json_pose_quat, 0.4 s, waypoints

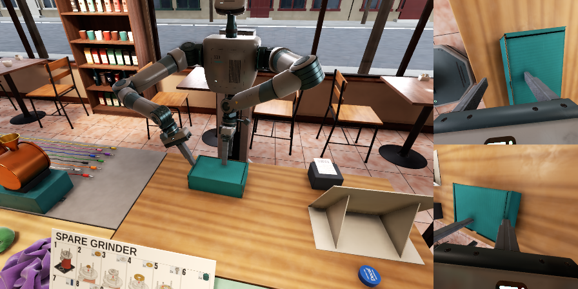R 588 -48 91, -1 48 -88, 3 -88 -48, 0. L 496 94 78, 22 1 -98, 98 2 22, 100. Base. Camera 1369 303 756, -80 -24 -56, -28 96 -1
{"right": {"position": [0.588, -0.048, 0.091], "rotation": [0.250, -0.968, -0.014, 0.001], "gripper": 0.000}, "left": {"position": [0.496, 0.094, 0.078], "rotation": [0.077, 0.695, 0.711, 0.079], "gripper": 0.100}, "base": [0.000, 0.000, 0.000]}

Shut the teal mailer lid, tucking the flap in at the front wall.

{"right": {"position": [0.607, -0.042, 0.141], "rotation": [0.241, -0.970, -0.011, 0.003]}, "left": {"position": [0.516, 0.131, 0.118], "rotation": [0.076, 0.694, 0.711, 0.079]}}
